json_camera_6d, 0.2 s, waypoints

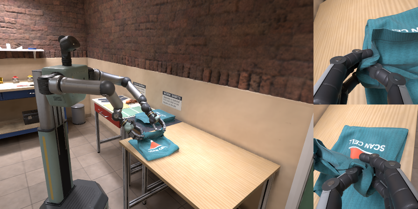R -111 235 1389, 76 64 -2, -48 54 -69, 3, tips 0 -12 145, 23 -2 145, 0 9 148, -23 1 146. L 47 203 1506, 59 75 -29, -80 51 -30, 0, tips 0 5 144, 23 3 143, 0 -13 149, -23 3 144. Base. Camera 737, 4 -95 -30
{"right": {"position": [-0.111, 0.235, 1.389], "rotation": [0.432, -0.539, -0.723, -0.478, 0.544, -0.690], "gripper": 0.003, "thumb": [0.000, -0.012, 0.145], "index": [0.023, -0.002, 0.145], "middle": [0.000, 0.009, 0.148], "ring": [-0.023, 0.001, 0.146]}, "left": {"position": [0.047, 0.203, 1.506], "rotation": [0.077, -0.415, -0.907, -0.803, 0.513, -0.303], "gripper": 0.000, "thumb": [0.000, 0.005, 0.144], "index": [0.023, 0.003, 0.143], "middle": [0.000, -0.013, 0.149], "ring": [-0.023, 0.003, 0.144]}, "base": [0.000, 0.000, 0.000]}

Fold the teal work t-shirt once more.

{"right": {"position": [-0.112, 0.235, 1.390], "rotation": [0.431, -0.539, -0.723, -0.478, 0.544, -0.690], "gripper": 0.000, "thumb": [0.000, 0.006, 0.137], "index": [0.023, -0.008, 0.142], "middle": [0.000, -0.005, 0.143], "ring": [-0.023, -0.007, 0.143]}, "left": {"position": [0.047, 0.203, 1.506], "rotation": [0.077, -0.414, -0.907, -0.803, 0.513, -0.302], "gripper": 0.000, "thumb": [0.000, -0.007, 0.136], "index": [0.023, 0.004, 0.142], "middle": [0.000, 0.002, 0.142], "ring": [-0.023, 0.005, 0.142]}, "base": [0.000, 0.000, 0.000]}
